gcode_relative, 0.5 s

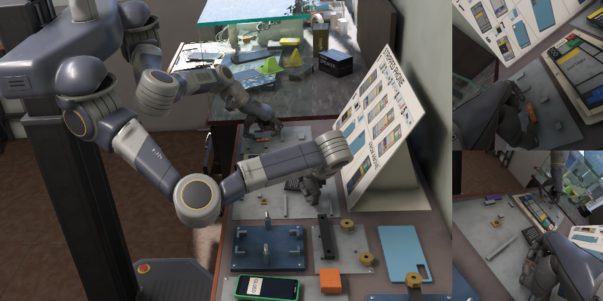R 533 -130 12, 0 0 -100, -31 95 0, 2, tips 17 33 106, 18 58 108, 6 43 69, -10 41 62, -21 40 56. L 412 193 8, 0 2 -100, -100 -10 0, 30, tips 15 -16 108, 16 -78 108, 7 -43 74, -10 -40 66, -21 -39 59. Base. Camera 492 -1100 765, -13 84 -52, 99 8 -11

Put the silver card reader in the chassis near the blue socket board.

T1 G91 G1 X-44.1 Y62.5 Z19.4 A0.0 B0.0 C-7.8 S0.4
T2 G91 G1 X0.0 Y0.0 Z0.0 A0.0 B0.0 C0.0 S29.7
